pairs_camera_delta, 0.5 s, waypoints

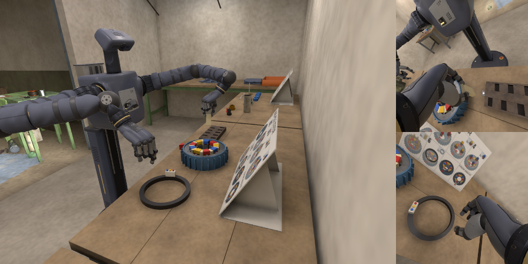R -177 93 717, 4 93 36, 93 10 -36, 18, tips 15 23 124, 15 70 126, 7 44 74, -10 41 66, -21 39 59. L 57 -98 1153, 0 93 36, 97 -8 21, 10, tips 15 -29 124, 16 -64 125, 7 -44 64, -10 -41 57, -22 -41 52. Base. Camera 505, -4 -93 -36

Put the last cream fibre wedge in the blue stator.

R: position x=+0 y=-1 z=+0 grip=-1 thumb thumb_x=+0 thumb_y=+1 thumb_z=+0 index index_x=+0 index_y=-1 index_z=+0 middle middle_x=+0 middle_y=+0 middle_z=+0 ring ring_x=+0 ring_y=+0 ring_z=-1 little little_x=+0 little_y=+0 little_z=-1 | L: position x=+2 y=+53 z=-111 rotation rx=-2.0 ry=-36.4 rz=-14.3 grip=-10 thumb thumb_x=+1 thumb_y=-13 thumb_z=-4 index index_x=+2 index_y=+15 index_z=-5 middle middle_x=+0 middle_y=-1 middle_z=-1 ring ring_x=-1 ring_y=-1 ring_z=-1 little little_x=+0 little_y=+0 little_z=+0 | base forward=+0 left=+0 turn_left=+0.0
